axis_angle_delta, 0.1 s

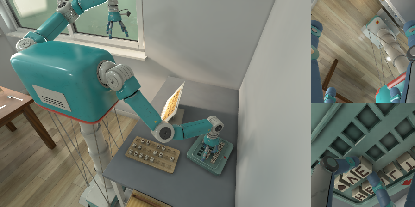R 169 -734 46, -4 -9 -99, -26 -96 10, 20, tips 0 -16 123, 93 0 112, 0 17 123, -92 0 111. L 418 -16 568, 0 0 -100, 0 -100 0, 126, tips 0 73 123, 73 0 123, 0 -73 123, -73 0 123. Base. Camera -476 -656 894, 70 30 -65, 39 -92 0

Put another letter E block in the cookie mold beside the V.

right position: 0.0 -0.3 -0.4; rotation: 0.97 -0.26 0.00 5.4; gripper: 0.5; thumb: 0.0 0.2 -0.1; index: 0.1 0.0 -0.1; middle: 0.0 -0.3 -0.1; ring: -0.1 0.0 -0.1
left position: 0.0 0.0 0.0
base: 0.0 0.0 0.0
